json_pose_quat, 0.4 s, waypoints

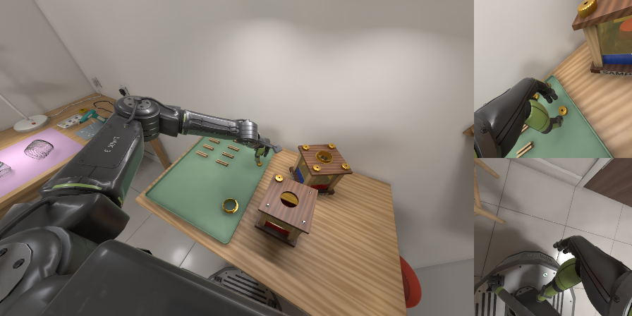R -63 -312 445, 37 52 -77, -37 -67 -64, 96, tips 15 -12 123, 21 106 124, 4 106 125, -13 107 122, -28 104 102. L 572 78 909, -1 0 -100, -96 28 0, 36, tips 15 -21 124, 24 -72 125, 7 -72 125, -10 -40 66, -21 -38 59. Base. Head 19 48. Camera 95 25 1424, 63 22 -74, 32 -95 0
{"right": {"position": [-0.063, -0.312, 0.445], "rotation": [0.320, -0.907, 0.248, -0.118], "gripper": 0.096, "thumb": [0.015, -0.012, 0.123], "index": [0.021, 0.106, 0.124], "middle": [0.004, 0.106, 0.125], "ring": [-0.013, 0.107, 0.122], "little": [-0.028, 0.104, 0.102]}, "left": {"position": [0.572, 0.078, 0.909], "rotation": [0.004, 0.601, -0.799, 0.000], "gripper": 0.036, "thumb": [0.015, -0.021, 0.124], "index": [0.024, -0.072, 0.125], "middle": [0.007, -0.072, 0.125], "ring": [-0.010, -0.040, 0.066], "little": [-0.021, -0.038, 0.059]}, "base": [0.000, 0.000, 0.000], "head": [0.329, 0.837]}

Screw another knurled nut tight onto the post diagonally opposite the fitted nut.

{"left": {"position": [0.574, 0.077, 0.867], "rotation": [0.004, 0.601, -0.799, -0.001], "middle": [0.007, -0.073, 0.125]}}
